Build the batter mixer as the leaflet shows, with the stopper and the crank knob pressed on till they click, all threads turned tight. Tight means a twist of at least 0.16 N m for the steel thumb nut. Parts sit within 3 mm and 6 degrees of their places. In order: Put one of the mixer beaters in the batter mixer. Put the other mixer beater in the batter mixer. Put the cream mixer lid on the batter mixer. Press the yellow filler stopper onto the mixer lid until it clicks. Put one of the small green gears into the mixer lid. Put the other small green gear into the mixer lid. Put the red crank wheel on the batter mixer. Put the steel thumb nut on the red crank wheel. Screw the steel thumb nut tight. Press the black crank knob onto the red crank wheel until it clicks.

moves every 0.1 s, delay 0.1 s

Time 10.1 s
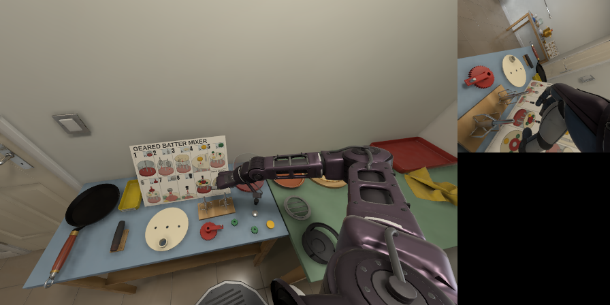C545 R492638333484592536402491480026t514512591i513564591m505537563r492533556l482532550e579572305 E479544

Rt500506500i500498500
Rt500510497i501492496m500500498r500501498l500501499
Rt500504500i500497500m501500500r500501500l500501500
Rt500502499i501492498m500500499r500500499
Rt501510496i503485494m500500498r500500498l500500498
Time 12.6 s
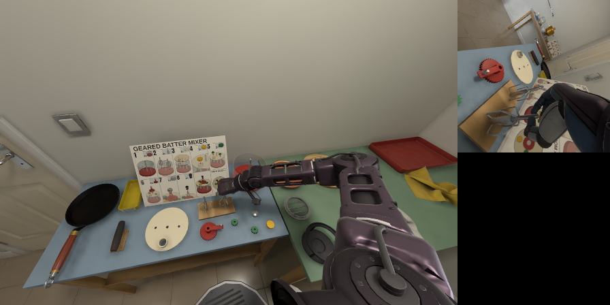C545 R493648334485592536402492480000t514529591i516545592m506537557r492534552l482533546e576578305 E479544

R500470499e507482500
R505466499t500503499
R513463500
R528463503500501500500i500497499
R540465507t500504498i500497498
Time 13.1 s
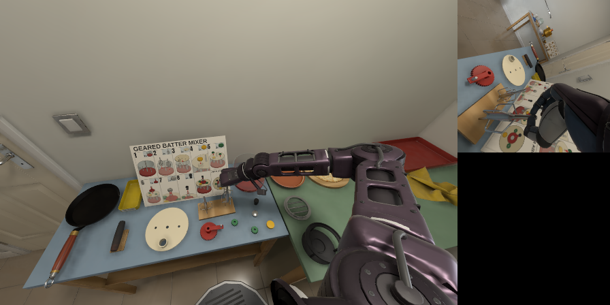C545 R497632334485592537402492480000t515528591i516545592m506537557r492535550l482534546e582569303 E479544

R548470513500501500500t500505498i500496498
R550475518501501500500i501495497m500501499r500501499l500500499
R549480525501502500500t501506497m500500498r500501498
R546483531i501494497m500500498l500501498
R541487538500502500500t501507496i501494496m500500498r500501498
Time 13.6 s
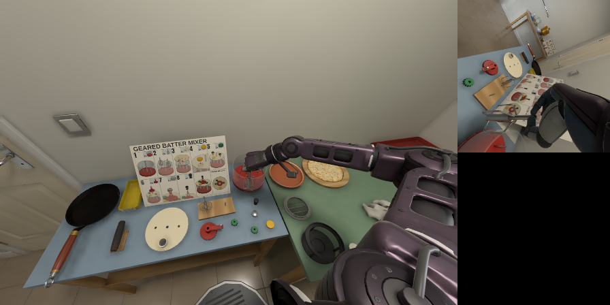C544 R523618345486591538402492482000t515529591i516545592m506537555r492536549l482534544e596561289 E479544

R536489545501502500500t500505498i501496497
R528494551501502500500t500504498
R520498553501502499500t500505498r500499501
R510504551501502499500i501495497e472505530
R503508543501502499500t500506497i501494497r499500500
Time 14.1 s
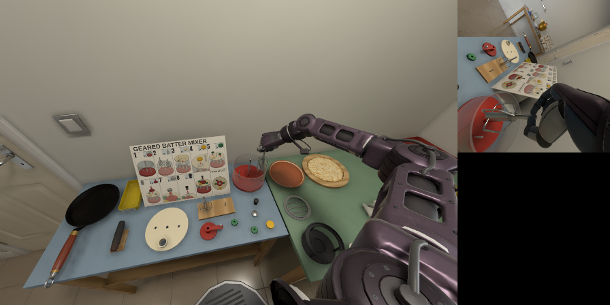C545 R536615367486591539401492485000t515529591i516545592m506537554r492536548l482535543e591563295 E479544

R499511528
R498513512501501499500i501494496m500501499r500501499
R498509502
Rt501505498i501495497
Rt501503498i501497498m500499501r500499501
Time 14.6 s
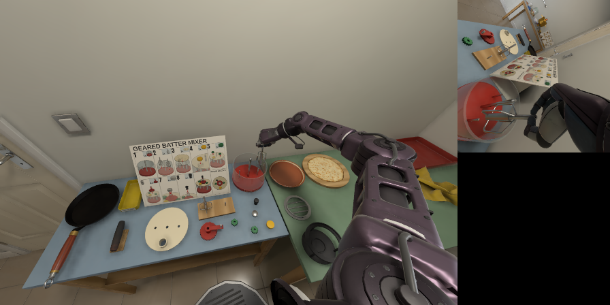C545 R537620377487591540401492486000t515529591i516545592m506538553r492536547l482535543e582565303 E479544

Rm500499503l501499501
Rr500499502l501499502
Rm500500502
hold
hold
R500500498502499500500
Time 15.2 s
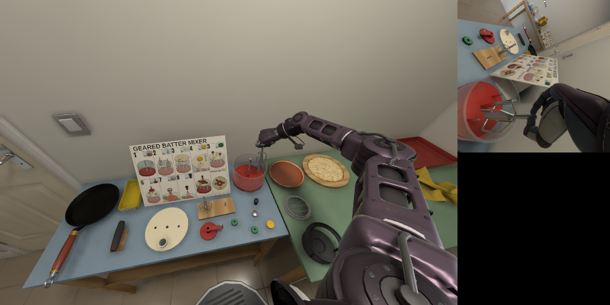C545 R537620377488591540401493486000t515529590i516545592m506537556r492535550l482534545e582565303 E479544

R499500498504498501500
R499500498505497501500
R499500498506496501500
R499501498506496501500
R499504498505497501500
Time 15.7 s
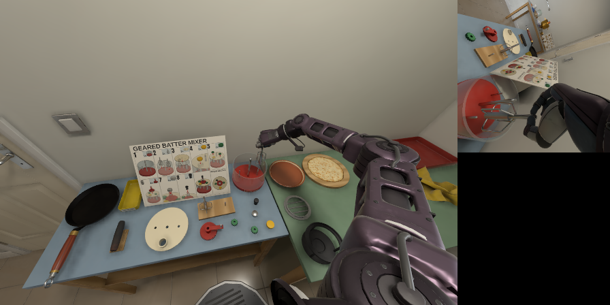C545 R536620376484587547402492481000t515529590i516545592m506537556r492535550l482534545e584566302 E479544

R499512498503498501500
R499519498
R500520499
R500516499
R499509499
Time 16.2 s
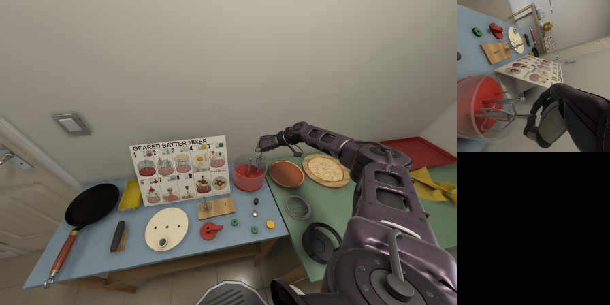C545 R536627376482586548403492479000t515529590i516545592m506537556r492535550l482534545e583570302 E479544

hold
hold
hold
hold
R499500499
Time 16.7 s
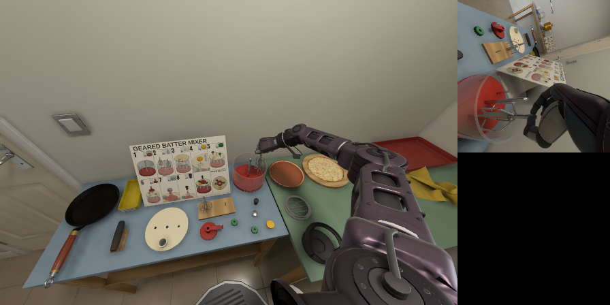C545 R536629376482586548403492479000t515529590i516545592m506537556r492535550l482534545e582571302 E479544

R499502500500500499500
R498504501
R498505501
R498505500
R499505499
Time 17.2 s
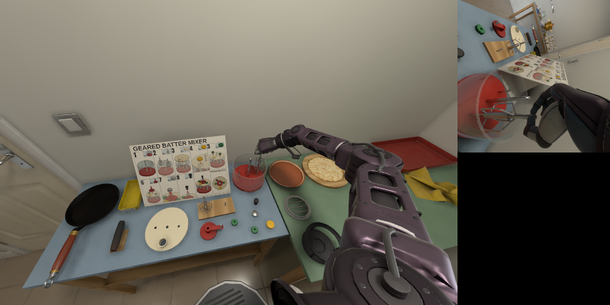C545 R536631377483586548403493479000t515529590i516545592m506537556r492535550l482534545e581572303 E479544

R500505498
R500505498
R499505499
R499505499
R499505499
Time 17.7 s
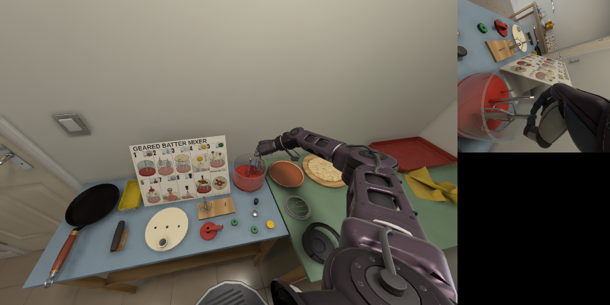C545 R536634377483586548403493479000t515529590i516545592m506537556r492535550l482534545e580574303 E479544

R499505499
R499505499
R499505499
R499506499
R499506499
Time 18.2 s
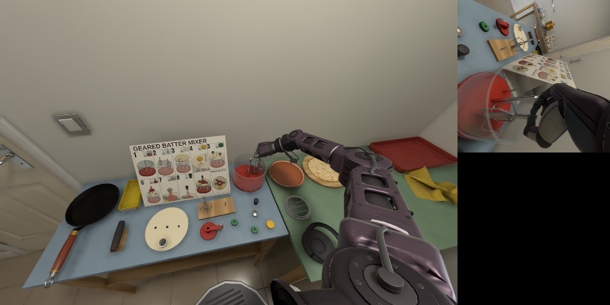C545 R536637377483586548403493479000t515529590i516545592m506537556r492535550l482534545e579576304 E479544

R500498499i500496498m500500501
Rt500504499
Rm500500499
hold
hold
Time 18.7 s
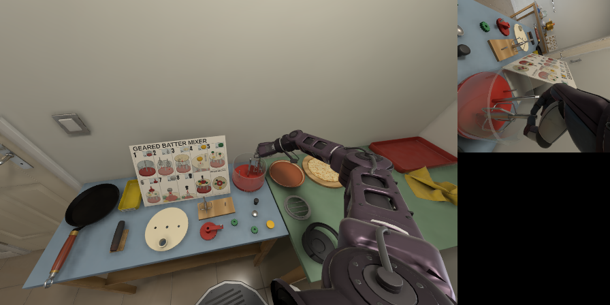C545 R536637377483586548403493479000t515529590i516545592m506537556r492535550l482534545e579576303 E479544

hold
Rt500503499i501497498
R498500499501500499500m500500501
R498501499t499503499
R499503499r500500501
R499505499
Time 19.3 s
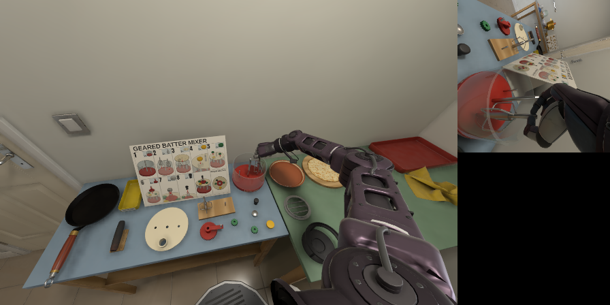C544 R536637377484585549403494479000t514529590i516545592m506537556r492535550l482534545e579576303 E479544

R499507499t500503499i500496498
R499507500t501504499r500500499
R499507500t501504498i501495497m500500499
R499499499t501505498i501494497r500500498l500500499
Rm500500498
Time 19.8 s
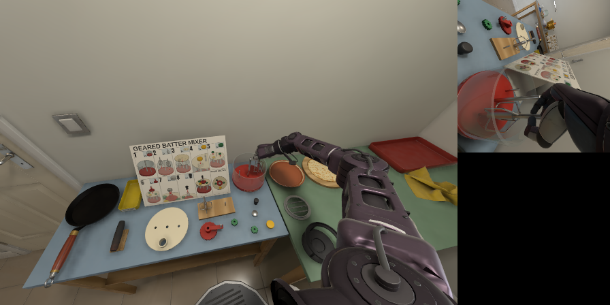C545 R536639377484586549403494479000t514529590i516545592m506537555r492535549l482534545e578577304 E479544

Rt501506498m500500498r500501498l500501498
hold
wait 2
R499497499t501506497m500501499
R499495499i501494496r499500499
R499494499
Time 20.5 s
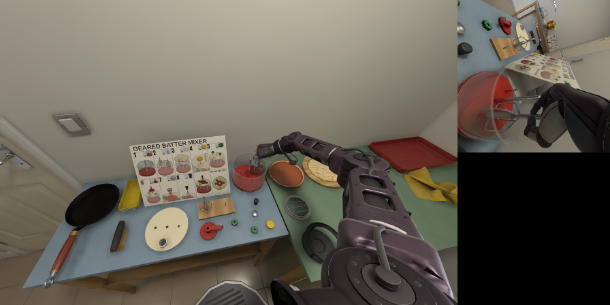C545 R536639377484586549403494479000t515529591i516544592m506537553r492536548l482535543e579577303 E479544

hold
Rt500505498i501496497
Rt500503499i501497498m500499501r500500501l500500501
Rm500499503r500499502l500499502
hold
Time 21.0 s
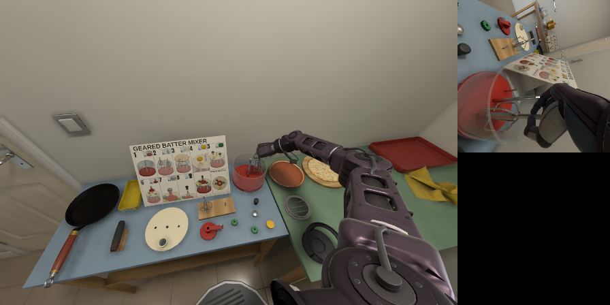C545 R536638377484586549403494479000t515529591i516545592m506538553r491536547l482535543e579576303 E479544

Rm500500502r500499502
hold
hold
R500500499m500500501l501500501
R501501498500499501500
R502502497l501500500
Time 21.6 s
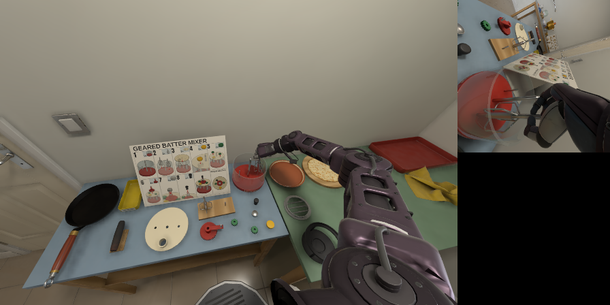C545 R536638377484586549403494479000t515529591i516545592m506537556r491535550l482534545e579576303 E479544

R501504498t500504498
R500505499i500496498m500500499
R499505499r500501499
R499505499t501504498
R499505499t501503498i501497498
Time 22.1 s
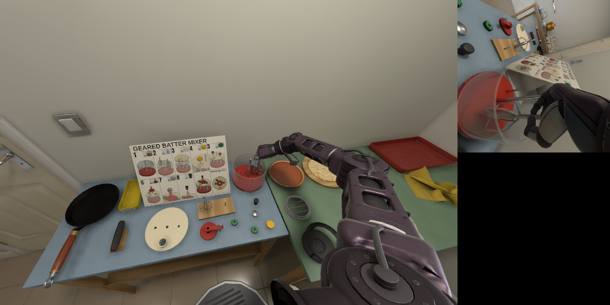C545 R536640377482585549403493478000t514529591i516545592m506537556r491535550l482534545e578578303 E479544

R499506499t501503499
R499506499t500503499m500500501r500500501
R499506499
R499505499
R499506500
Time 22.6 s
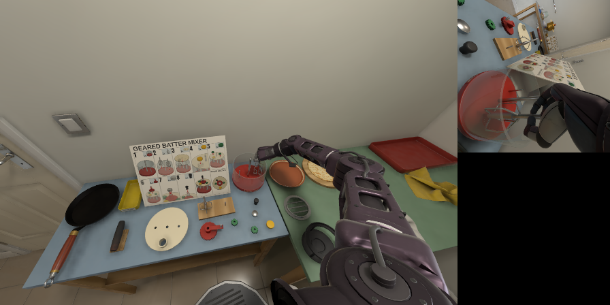C545 R536643377482585549403493478000t515529590i516545592m506537556r491535550l482534545e577580304 E479544

R499506500
R499506500
R499506500t500504498i500496498
R499506500t500503499i500497499
R499507500t500504499r500500499
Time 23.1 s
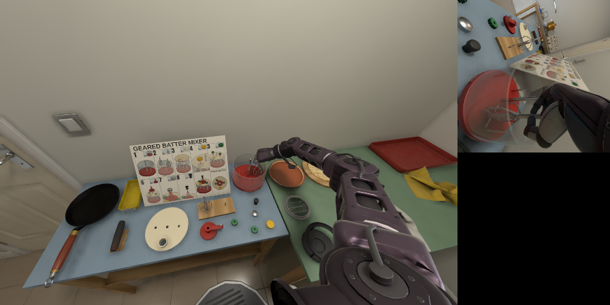C544 R536646377482585549403493478000t515529590i516545592m506537557r491535550l482534545e575582304 E479544

R499505500i501496498m500500499
Rt501505498i501495497m500500498r500500498l500500499
Rt501506498i501494497
R499499500m500500498r500501498l500501498
hold
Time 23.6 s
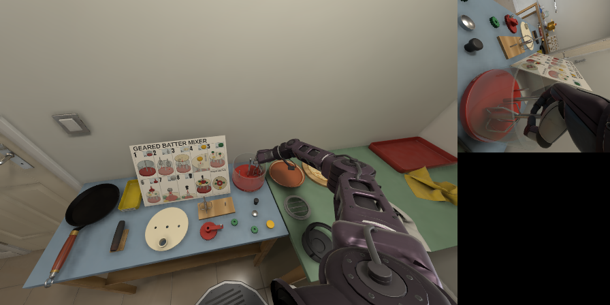C544 R536648377482585549403493478000t515529590i516545592m506537555r492535549l482534544e575583304 E479544

Rm500501498
R499500500
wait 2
Rt500503498i500497498
R498501500t500501500i500499500
Rt500498500i500502500
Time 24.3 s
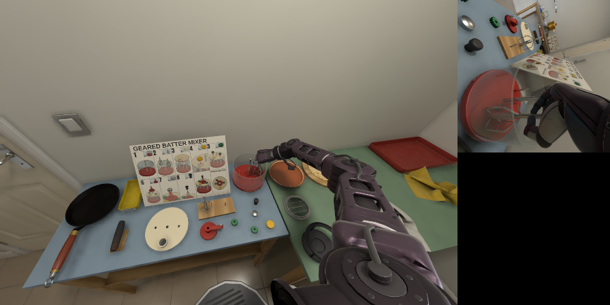C544 R536648377482585549403493478000t515529590i516545592m506538553r492536548l482535543e575583304 E479544

Rt500496500i499504500
R499500500t500492501i499511499m500499502r500500501l500500501
Rt499493501i499509500m500499505r500500503
Rt499499500r500498505l500498504
Ri500501500m499500505r500499503l500499503
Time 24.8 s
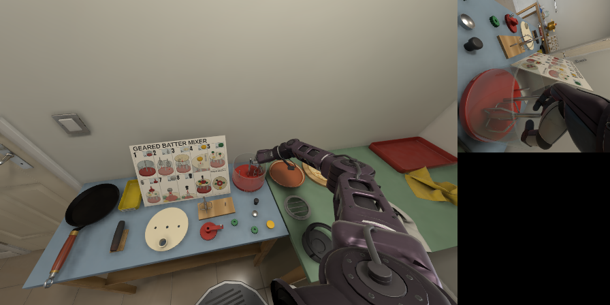C545 R536648377482585549403493478013t514521591i515555592m506537557r492535550l482534545e575583304 E479544

Rm499500505r500498503l501498503
R500499498t500501500r500499503l501499503
hold
Rm500500502
Rm500500502r500500501l500500501
Rm500500503
hold
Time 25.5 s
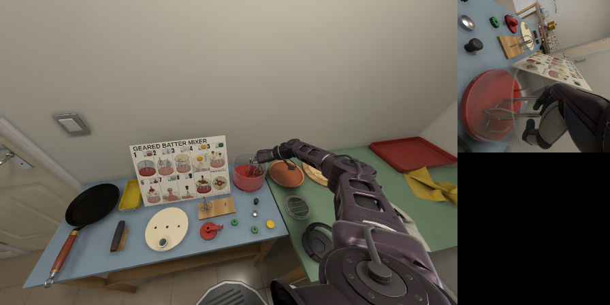C545 R536647377482585549403493478010t514524591i515555591m505537561r492534555l482532550e575582304 E479544

R499495499
R499486499
R496479495499502500500
R490478485498504500500m500500499
R482482473498506499500
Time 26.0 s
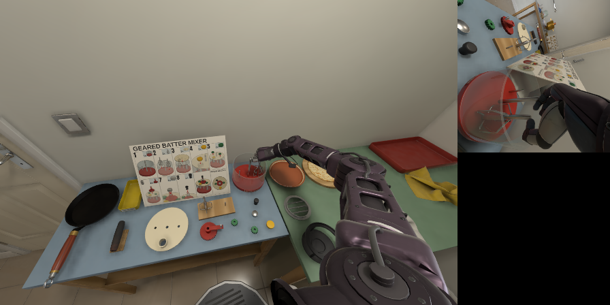C545 R535641374484586548402493480010t514524591i515555592m505537563r492534555l482532550e580578302 E479544

R473485463497507499500
R467488457497508500500
R463491456497508500500
R462493460497508501500
R465494466497507501500
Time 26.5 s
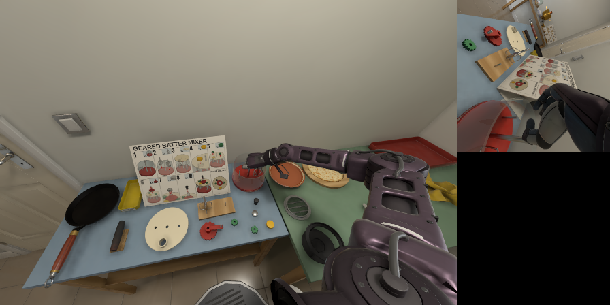C545 R520636356492588546400494494010t514524591i515555591m505537562r492534555l482532550e588569297 E479544

R467496469496507501500
R464497468496507501500
R458497467496508500500
R454498468497510500500
R451498471497511501500
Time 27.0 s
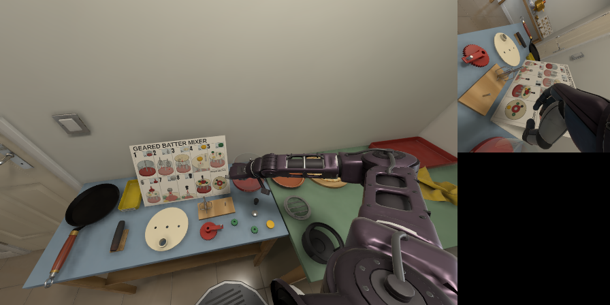C545 R501635340497591541400493507010t514524591i515555591m505537562r492534555l482532550e584573300 E479544

R450499474497511502500
R449501478496511501500
R451504482496511501500
R453507487497510501500
R465509492498508501500
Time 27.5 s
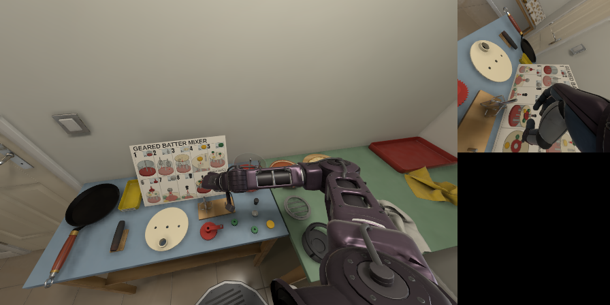C545 R479636330502593536403492525010t514524591i515555591m505537562r492534555l482532550e569585306 E479544

R478509496498506501500
R490506498
hold
hold
hold
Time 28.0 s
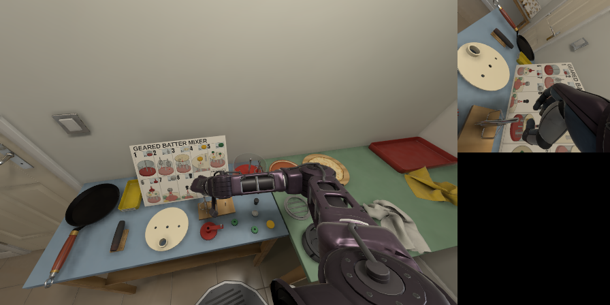C545 R471639329503594534405492531010t514524591i515555591m505537562r492534555l482532550e559592308 E479544

R499500499
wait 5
R500500500
hold
R499500500
hold
R499500499
hold
R500509499
R499521499t500502500i500498500
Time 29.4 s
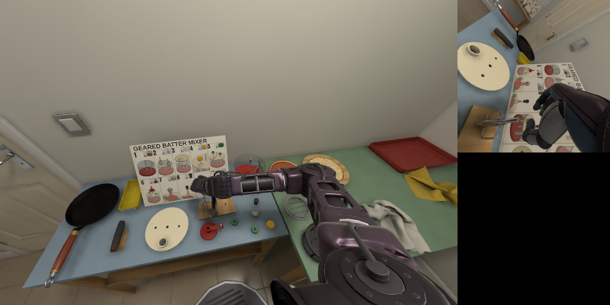C545 R471639329503594534405492531010t514524591i515555591m505537562r492534555l482532550e559592308 E479544

R499527499501500500500t500505500i500495500
R499525499
R499517498i501495500
R500508498i501495500
Ri500495500
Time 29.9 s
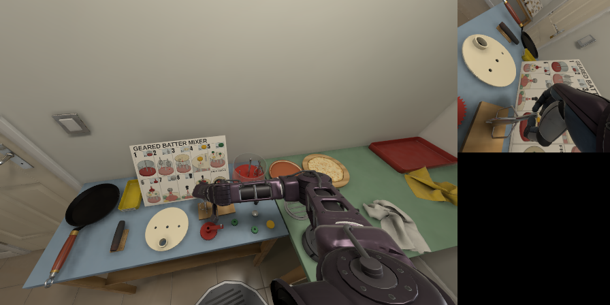C545 R471650329503594534405491531002t514529591i515550592m505536562r492534555l482532550e558597305 E479544

Rt500502500i500495500
Rt500504500i500495500
Rt500500499i500499499
Rt501502498i501497497m500500499r500500499
Rt501505497i501495496m500500497r500500497l501500498
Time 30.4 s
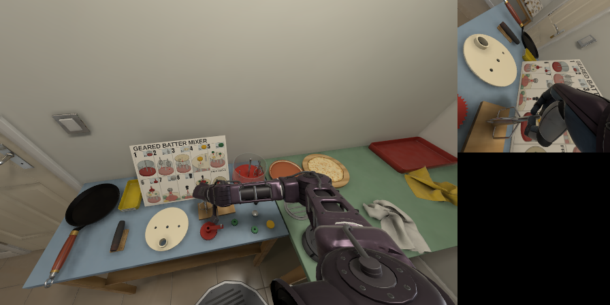C545 R471650329503594534405491531000t514530591i515546593m505536562r492534555l482532550e558597305 E479544

hold
R499497499t501506497i501495497m500500497l501500498
R499489499m500500497r500500498l501500498
R499480500r500500498
R499474500m500500497r500500498l500500498e502485508
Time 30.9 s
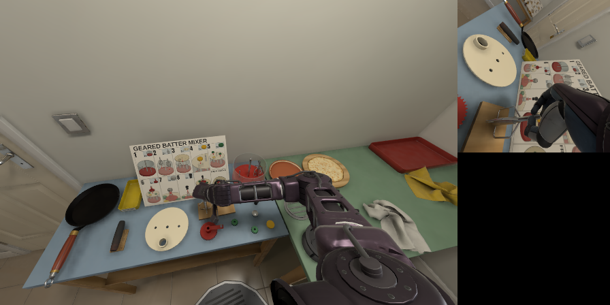C545 R471648329503594534405491531000t514529590i516546592m505537558r492533552l483532547e559596306 E479544

R499471499
R499469499m500500498r500500498l500500498
R499470499m500500498r500500498l500501498
R500475499
R500482499
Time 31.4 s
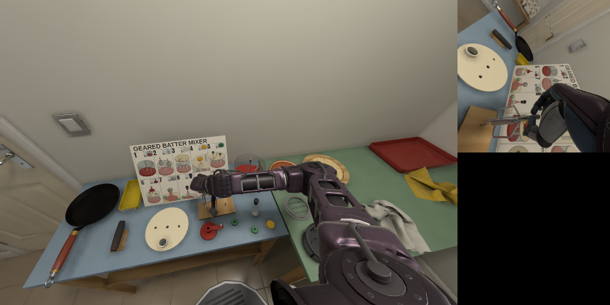C545 R471635329503594535405491531000t514529590i516546592m505537555r492533549l482533544e559590309 E479544

R499491499m500501499r500501499l500501499
hold
hold
hold
Rr499501499l500501500 B499500500
